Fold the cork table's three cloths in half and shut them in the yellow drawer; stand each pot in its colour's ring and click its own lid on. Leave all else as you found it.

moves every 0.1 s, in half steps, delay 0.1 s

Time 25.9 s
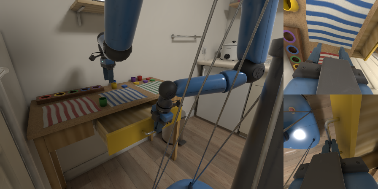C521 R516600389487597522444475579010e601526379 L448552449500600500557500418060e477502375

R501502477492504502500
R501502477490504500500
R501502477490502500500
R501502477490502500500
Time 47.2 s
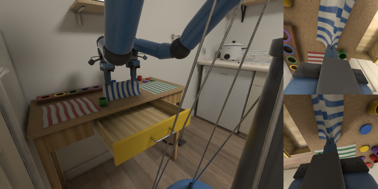C521 R484556470499600501444499583002e544506417 L447556445499600501557501418003e477506371

R501466498503500502500 L501464498503500502500
R501468498503500502500 L501468498503500502500
R501474498 L501476498
R501482498 L501484498
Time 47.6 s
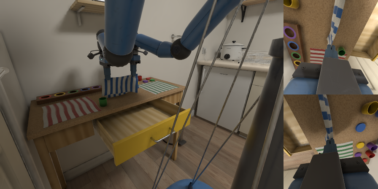C521 R485548470497600504444495583002e545506416 L448548445497600504557504418003e478506370

L500490500
R500498500
hold
hold
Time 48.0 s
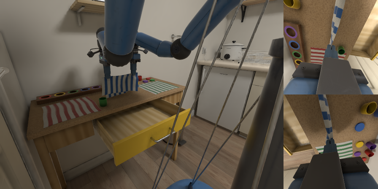C521 R485547470497600504444496583002e545506416 L448547445497600503557504418003e478506370

hold
hold
hold
hold
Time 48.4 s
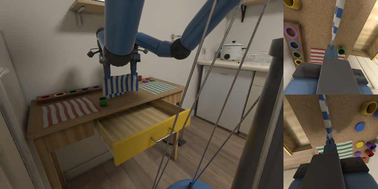C521 R485547470497600504444496583002e545506416 L448547445497600503557504418003e478506370

hold
hold
R507500493503500502500 L508500491503500502500
R516498484508500503500 L517500483507500505500
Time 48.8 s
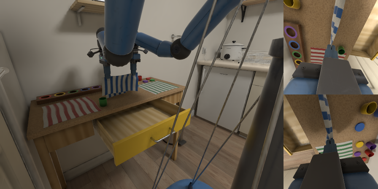C521 R485547470497600504444495583002e545506416 L448547445497600504557505418003e478506370

R527498475511500505500 L526498472510500507500
R534498468513498509500 L535496466513500509500
R537498464515498510500 L538500463515502510500
R535498463513500509500 L533500462513500509500
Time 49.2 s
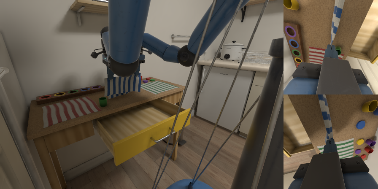C521 R491547464491599513444485581002e552513409 L454546439491599512556515419003e483513362

R533502462510500507500 L533500459510500507500
R530504460507500505500 L531502458507500505500
R529504457507500505500 L529504457507500505500
R529502457507500505500 L529504457507500505500
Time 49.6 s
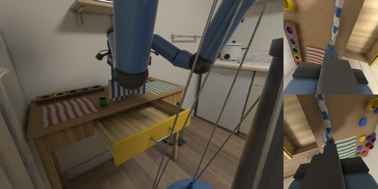C521 R498547455486597520445476580002e562521399 L461547430486597520555524420003e490520349

R531502458507500505500 L529504457507500505500
R532502457507500505500 L529502457507500505500
R531504456507500505500 L528504456505500506500
R527506460506500502500 L527506458504500505500
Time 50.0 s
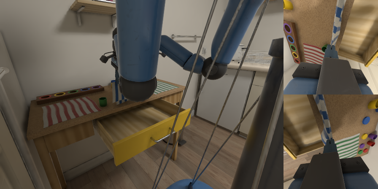C521 R505547445482595525446469578002e573525389 L468547420483595525554531422003e494524336

R524514465 L524514465
R519524472498500499500 L519524472498500499500
R512538482492500494500 L512536482492500494500
R507546490485500490500 L507546490485500490500
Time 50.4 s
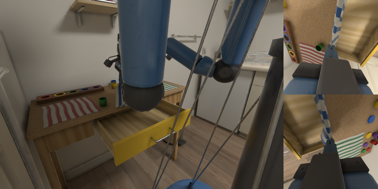C521 R510551438483595526446469578002e581526382 L473551413482595525554531422003e497526326

R505552496484500489500 L503552495484500489500
R502552497484500489500 L503554495484500489500
R503548495485500490500 L503548495485500490500
R505542496488500492500 L502542494488500492500
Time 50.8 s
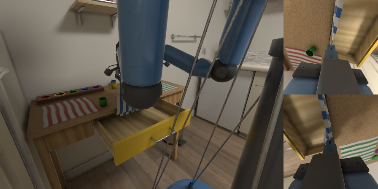C521 R511563437491599514444484581002e579526384 L474563411490599513556516419003e497526328

R503532495490500493500 L501532496490500493500
R502522497493500495500 L502522497492500494500
R501512498497500498500 L501512498
hold
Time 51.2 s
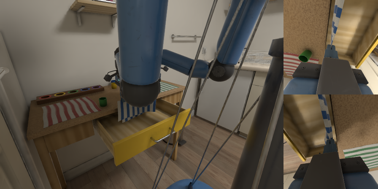C521 R511570436495600507443491582002e578526385 L474570410495600506556508418003e496526330

hold
hold
hold
hold
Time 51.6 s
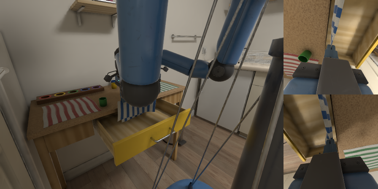C521 R511570436495600507443491582002e578526386 L474570410495600506556508418003e496526330

hold
hold
hold
hold
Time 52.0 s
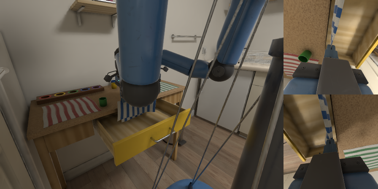C521 R511570436495600507443491582002e578526386 L474570411495600506556508418003e496526330

hold
hold
hold
hold
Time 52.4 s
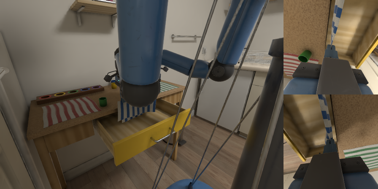C521 R511570436495600507443491582002e578526386 L474570411495600507556508418003e496526330

hold
hold
hold
hold
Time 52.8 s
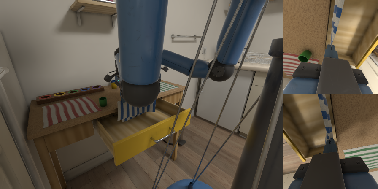C521 R511570436495600507443491582002e578526386 L474570411495600507556508418003e496526330

hold
R500500500 L500500500
R501506498498500499500 L501506498
R502516497 L502514497498500499500
R503524495497502498500 L503524495497500498500
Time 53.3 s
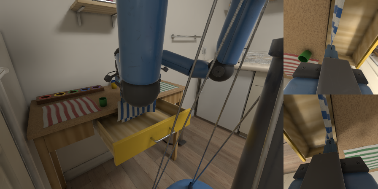C521 R511570436496600507443492582002e578526386 L474570410495600507556508418003e496526330

R506530492 L506528492498500496500
R509528487497500498500 L509528487
R512526482 L511526484498500499500
R515522479498500499500 L515522479
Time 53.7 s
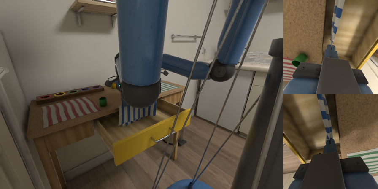C521 R513576434497600504443495582002e579526385 L476576409497600505557506418003e496526329

R516520477 L516520477498500499500
R516520477498500499500 L517520475
R518520478 L517522475498500499500
R516522477498500499500 L515522479498500499500
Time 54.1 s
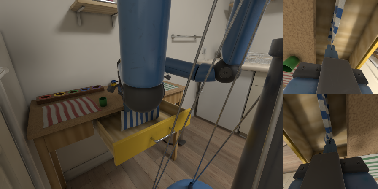C521 R516581429498600503443496582002e582526382 L479581404498600504557504418003e498526324

R515522479 L515522479
R515524479 L515524479498500499500
R514526480498500499500 L514526480
R514526480 L512526482
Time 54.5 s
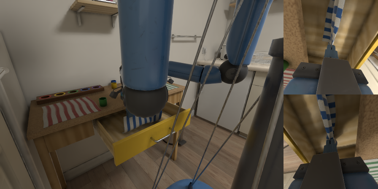C521 R519586424499600502443497582002e587527379 L482586399498600502557503418003e499527319

R514526480 L514526480498500499500
R514526480 L514526480
R514524480497500501500 L514526480
R514524480 L514526480498500499500
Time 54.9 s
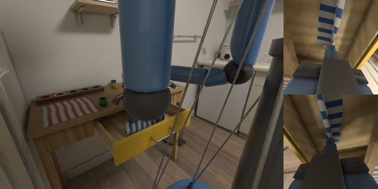C521 R522592420499600502443498582002e590527377 L485592395499600502557502418003e499527316

R512526482498500499500 L514524480
R512524482 L512522482
R511520484 L510520485
R509516487 L509516487
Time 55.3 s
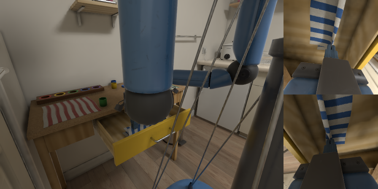C521 R525598416500600500443500582002e593526375 L488598391499600501557501418003e500527312

R506510492 L506512492
R503506495 L502506497498500499500
R501502498
hold
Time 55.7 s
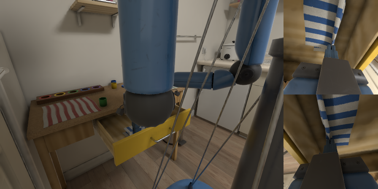C521 R526601414500600500443500582002e594526374 L490601389500600500557500418003e500526311

hold
hold
L501500498
R501502498 L502502497
R502506497 L502506497
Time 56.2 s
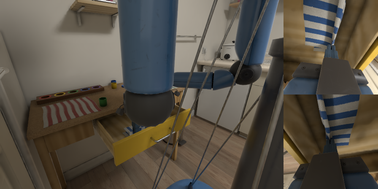C521 R526601414500600500443500582002e594526374 L490601388500600500557500418003e500526311

R503508495 L502508497
R503508495 L503508495
R505510496 L503508495
R505510496498500499500 L503508495
